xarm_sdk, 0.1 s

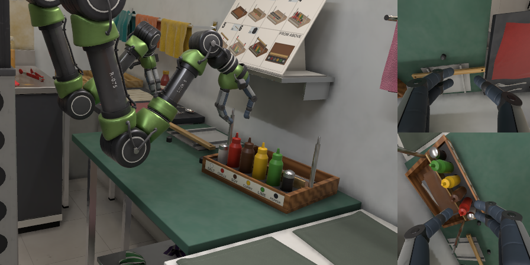R 531 -217 225, 23 -5 -97, -94 23 -24, 39, tips 0 -28 145, 12 27 146, -12 27 146. L 517 310 192, 27 0 -96, 17 98 5, 36, tips 0 27 146, 12 -26 147, -12 -26 147. Base. Camera -245 -1195 532, 53 80 -28, 85 -52 10
right.set_servo_cartesian([530.7, -216.9, 224.9, -166.2, 0.5, -103.7])
right.set_gripper_position(261)
right.move_thumb(0.0, -28.4, 145.3)
right.move_index(11.5, 27.5, 146.4)
right.move_middle(-11.5, 27.4, 146.4)
left.set_servo_cartesian([516.9, 310.2, 192.0, 177.1, 15.7, 169.6])
left.set_gripper_position(245)
left.move_thumb(0.0, 27.4, 145.6)
left.move_index(11.5, -26.0, 146.7)
left.move_middle(-11.5, -26.1, 146.6)
base.move(0.0, 0.0, 0.0)

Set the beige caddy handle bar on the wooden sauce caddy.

right.set_servo_cartesian([526.1, -166.5, 217.2, -168.2, 1.1, -101.2])
right.set_gripper_position(263)
right.move_thumb(0.0, -27.9, 145.3)
right.move_index(11.5, 27.0, 146.4)
left.set_servo_cartesian([516.9, 310.4, 191.9, 177.1, 15.7, 169.6])
left.move_thumb(0.0, 27.5, 145.5)
left.move_index(11.5, -25.5, 146.7)
left.move_middle(-11.5, -26.5, 146.6)
